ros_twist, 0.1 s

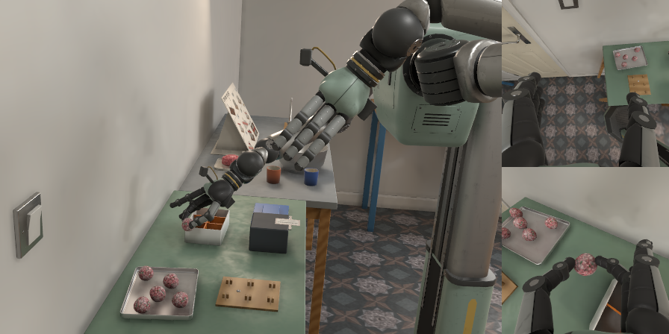R 590 -159 99, 69 38 -61, 48 -88 0, 29, tips 0 -25 145, 23 84 143, 0 22 146, -23 79 144. L 379 437 496, 60 -5 -80, -22 -97 -11, 126, tips 0 76 145, 23 -74 147, 0 -74 147, -23 -74 147. Base. Camera 492 1367 754, -4 -95 -31, -100 3 5

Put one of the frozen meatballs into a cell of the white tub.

right_twist: {linear: {x: -0.038, y: -0.234, z: 0.003}, angular: {x: -0.03, y: 0.01, z: -0.60}}
right_gripper: {position: 0.014}
right_thumb: {thumb_x: 0.000, thumb_y: 0.000, thumb_z: 0.000}
right_index: {index_x: 0.000, index_y: 0.000, index_z: 0.000}
right_middle: {middle_x: 0.000, middle_y: 0.000, middle_z: 0.000}
right_ring: {ring_x: 0.000, ring_y: 0.000, ring_z: 0.000}
left_twist: {linear: {x: 0.000, y: 0.000, z: 0.000}, angular: {x: 0.00, y: 0.00, z: 0.00}}
left_gripper: {position: 0.126}
left_thumb: {thumb_x: 0.000, thumb_y: 0.000, thumb_z: 0.000}
left_index: {index_x: 0.000, index_y: 0.000, index_z: 0.000}
left_middle: {middle_x: 0.000, middle_y: 0.000, middle_z: 0.000}
left_ring: {ring_x: 0.000, ring_y: 0.000, ring_z: 0.000}
cmd_vel: {linear: {x: 0.000, y: 0.000}, angular: {z: 0.00}}
